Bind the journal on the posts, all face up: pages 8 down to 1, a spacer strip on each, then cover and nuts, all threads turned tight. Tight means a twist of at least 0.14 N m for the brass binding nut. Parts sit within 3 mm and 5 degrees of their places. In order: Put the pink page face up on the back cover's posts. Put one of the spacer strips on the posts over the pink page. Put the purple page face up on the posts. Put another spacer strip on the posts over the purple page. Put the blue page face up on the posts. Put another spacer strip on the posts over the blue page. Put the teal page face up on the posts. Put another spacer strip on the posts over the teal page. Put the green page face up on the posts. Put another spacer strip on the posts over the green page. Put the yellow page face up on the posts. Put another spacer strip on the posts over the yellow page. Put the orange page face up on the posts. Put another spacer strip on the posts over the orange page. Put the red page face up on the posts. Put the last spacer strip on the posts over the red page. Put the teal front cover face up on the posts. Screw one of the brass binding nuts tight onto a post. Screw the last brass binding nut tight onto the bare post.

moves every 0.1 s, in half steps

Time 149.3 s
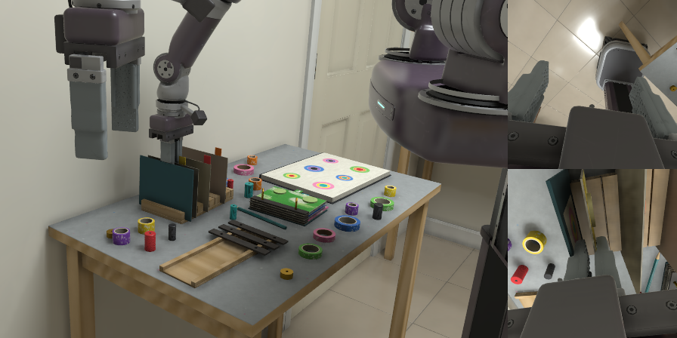C519 R460606543500600501553500585011e503494530 L466544386501600500510500600094e519445401

hold
hold
hold
R503494501
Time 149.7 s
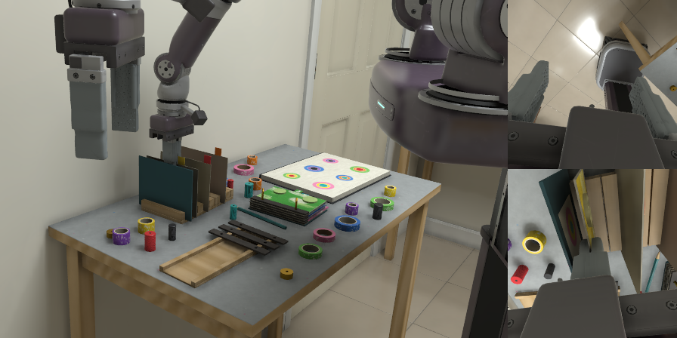C519 R461606543500600501553500585001e503494530 L466544386501600500510500600094e519445401

R502488499
R502480499
R502474499
R503474501
